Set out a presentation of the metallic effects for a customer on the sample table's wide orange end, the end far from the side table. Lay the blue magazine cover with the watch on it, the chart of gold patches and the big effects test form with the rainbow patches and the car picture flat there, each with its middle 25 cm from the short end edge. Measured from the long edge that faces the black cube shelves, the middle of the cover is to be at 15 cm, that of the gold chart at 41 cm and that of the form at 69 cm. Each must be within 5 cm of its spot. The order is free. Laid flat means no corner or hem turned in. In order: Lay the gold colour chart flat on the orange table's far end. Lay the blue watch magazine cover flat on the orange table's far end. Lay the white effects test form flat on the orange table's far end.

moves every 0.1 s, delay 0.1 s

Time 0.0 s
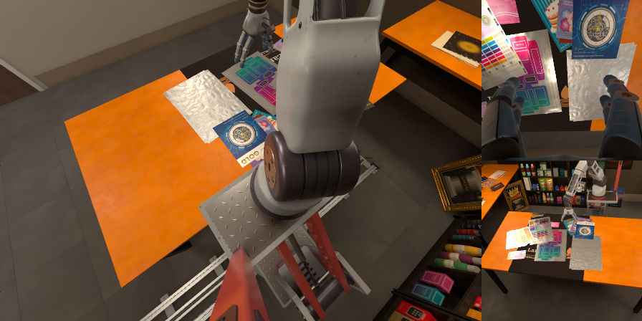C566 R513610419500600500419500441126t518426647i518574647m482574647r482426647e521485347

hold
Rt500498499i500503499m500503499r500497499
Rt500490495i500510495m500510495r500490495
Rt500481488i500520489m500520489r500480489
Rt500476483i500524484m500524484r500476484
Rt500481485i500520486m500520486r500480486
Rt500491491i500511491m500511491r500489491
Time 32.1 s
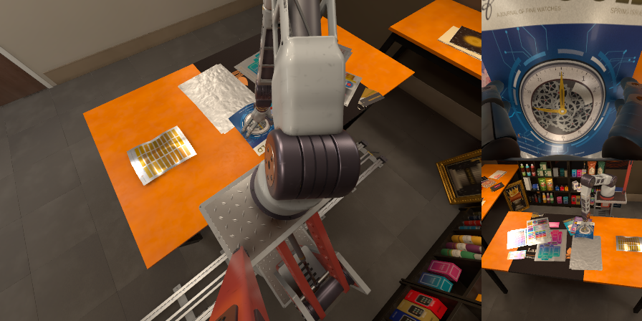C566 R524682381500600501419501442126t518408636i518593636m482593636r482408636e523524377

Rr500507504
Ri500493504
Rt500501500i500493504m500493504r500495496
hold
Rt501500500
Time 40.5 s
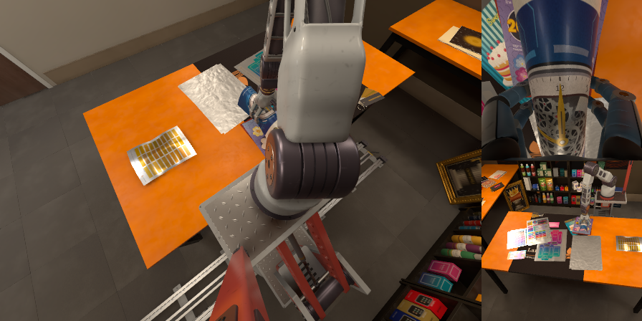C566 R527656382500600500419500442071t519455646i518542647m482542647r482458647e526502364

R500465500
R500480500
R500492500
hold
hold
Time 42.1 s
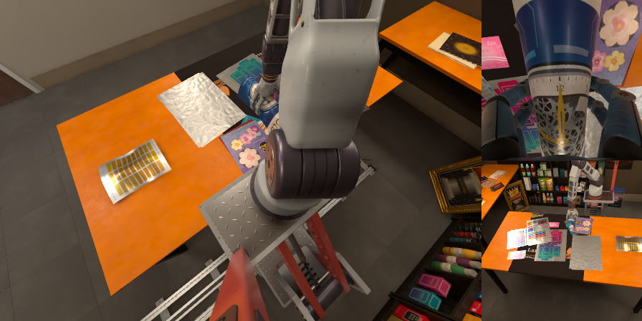C566 R527644382500600500419500442071t519455646i518542647m482542647r482458647e527491353

B500480500
hold
hold
hold
hold
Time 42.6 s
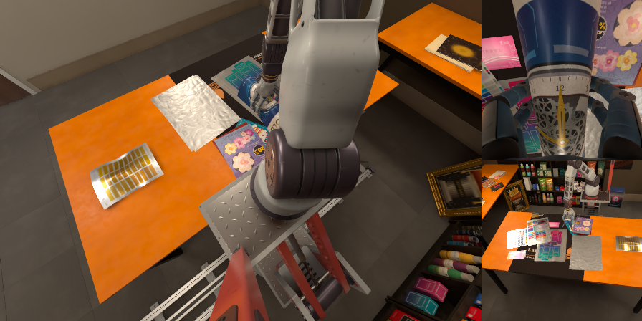C566 R527644382500600500419500442071t519455646i518542647m482542647r482458647e527490353

hold
R487500499500503500500
R472500498500507500500
R456500496500510500500
R450500494500512500500
R445500491500513500500
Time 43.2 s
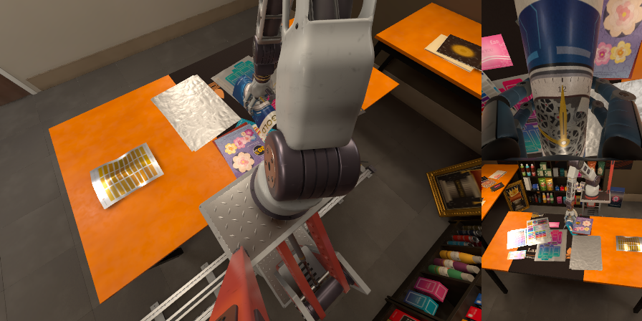C566 R514644381500600500413500450071t519455646i518542647m482542647r482458647e516490352

R444500488500513501500
R444500485500514501500
R445500483500514501500
R446500481500514500500
R447500478500514501500
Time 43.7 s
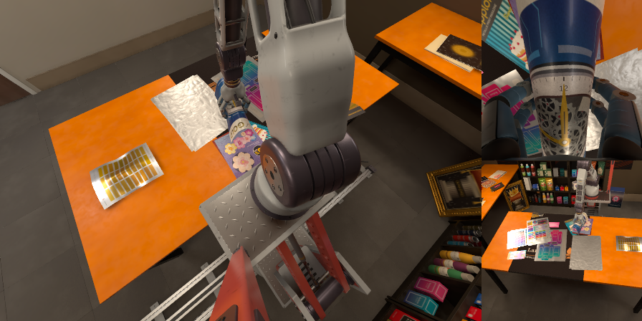C566 R489644375500600500405500470071t519455646i518542647m482542647r482458647e500491347

R448500475500514501500
R449500472500514501500
R450500470499514500500
R452500468499514501500
R454500466500514501500
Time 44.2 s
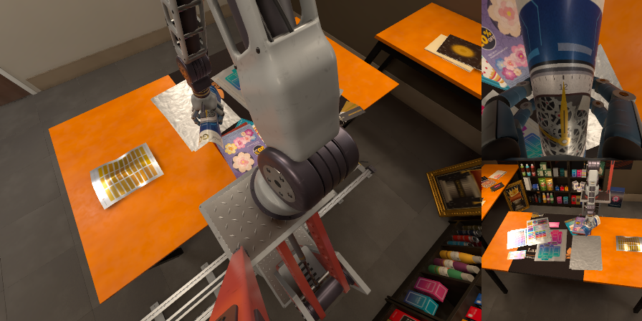C566 R463644362501600500400501494071t519456646i518542647m482542647r482458647e482491337

R455500464500513501500
R457500462500513500500
R459500460499514500500
R460500458499514501500
R462500457499514501500
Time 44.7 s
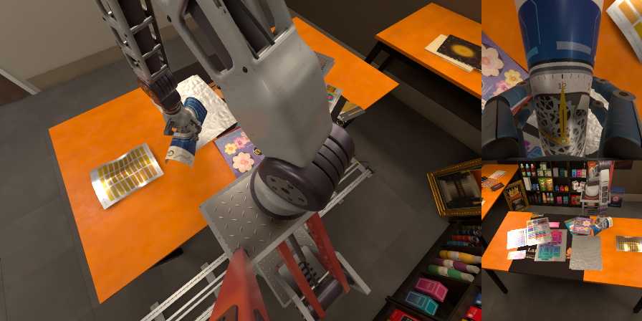C566 R441644343501600501401501517071t519456646i518542647m482542647r482458647e468492323

R465500454500514501500
R466500453500514500500
R469500451500513500500
R471500451499513501500
R473500449499514501500
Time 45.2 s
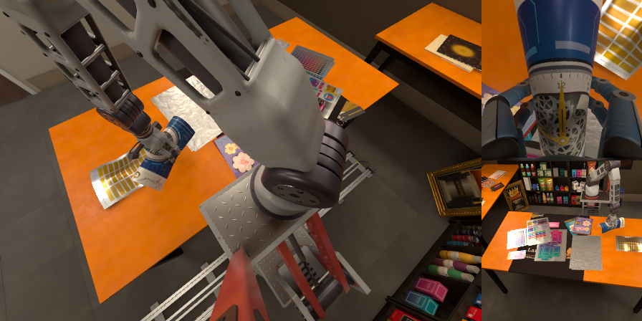C566 R424644320501600501408500540071t519456646i518542647m482542647r482458647e457493306

R475500448499514500500
R478500446500514500500
R480500446500514501500
R483500445499514501500
R485500445499513500500
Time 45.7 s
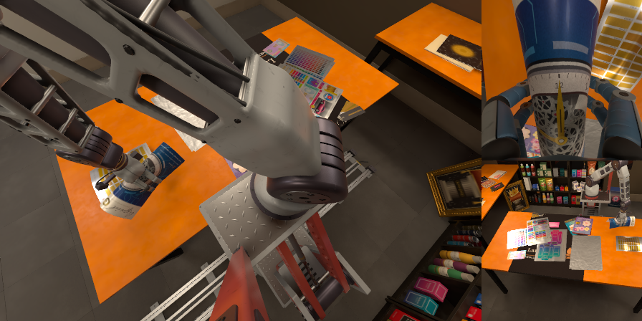C566 R411644291500600501422499563071t519456646i518542647m482542647r482458647e451495285

R488502444499513500500
R490506445500513500500
R493519452500512500500
R495533461499509500500
R497545477499506500500
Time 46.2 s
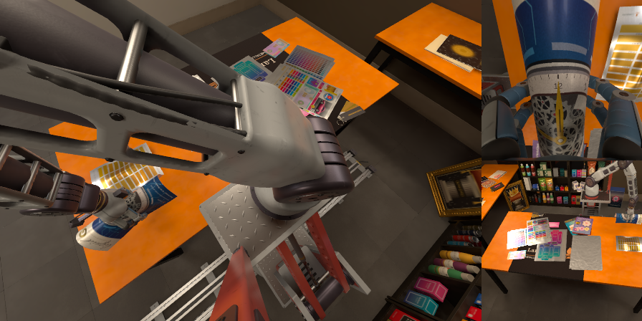C566 R406649265500600501438500578071t519456646i518542647m482542647r482458647e446502268

R499549489
R500547497
R500540499
R500530500
R500523501
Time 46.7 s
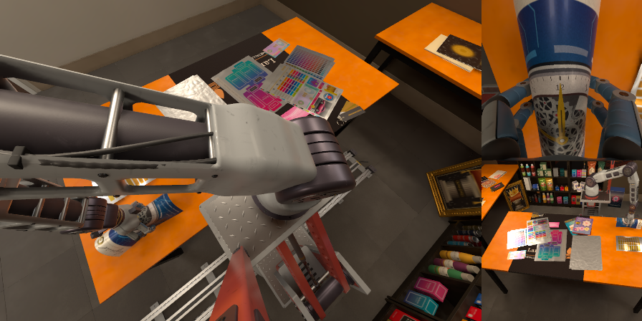C566 R405669260501600500441500581071t519456646i518542647m482542647r482458647e436517264

R500513500
hold
hold
hold
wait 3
R499500500
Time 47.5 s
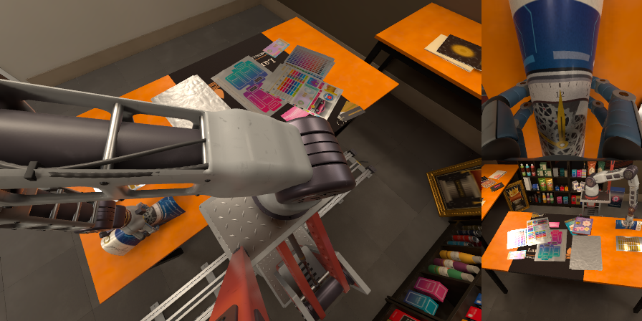C566 R405675260500600500441500580071t519456646i518542647m482542647r482458647e434522264

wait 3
R500499500t500495500i500504500m500505500r500496500
R500498500t500473498i500528498m500528498r500472498
R500498500t500452488i500551488m500549489r500449488
R500498500t500453481i500550483m500549483r500448482
R500497500i500534483m500539479r500460477
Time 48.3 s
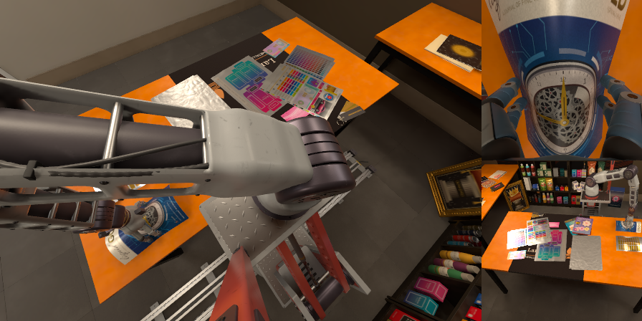C566 R405675260500600500441500580126t519419641i518578643m482578643r482421643e434522264

R500497500t500488491m500518488r500483488
R500498500t500490492m500506495r500496496
Rr500502501
hold
Rm500501499
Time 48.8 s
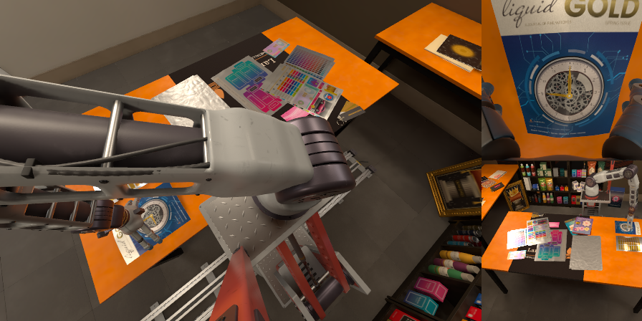C566 R405674260500600500441500580126t519399627i518601629m482601630r482399630e434521264

Rr500498499
R501490501
R501472502
R506461512500502500500
R512464528500504500500
R520477544500506500500
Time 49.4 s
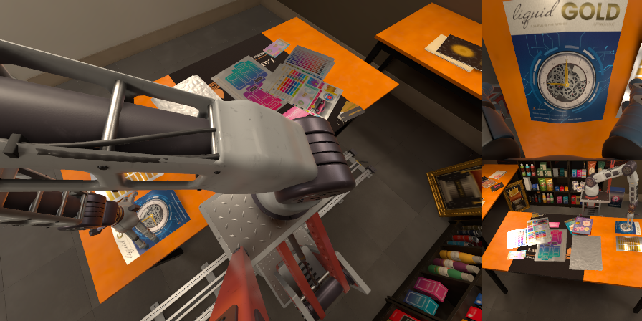C566 R406663263500600500442500581126t519399627i518601629m482601630r482397629e438513266

R524489551500508500500
R526497554500508500500
R527500554500508500500
R528499554501508500500
R528500553501508499500
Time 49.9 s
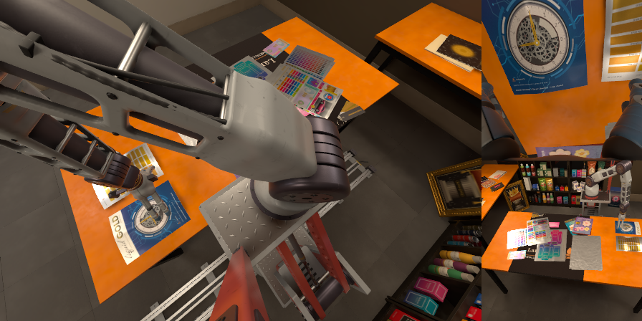C566 R418659289499600499453500588126t519399627i518601629m482601630r482397629e443504284

R529500553500508499500
R530500552500508500500
R532499552501508500500
R532499551501507500500
R532500551500507500500
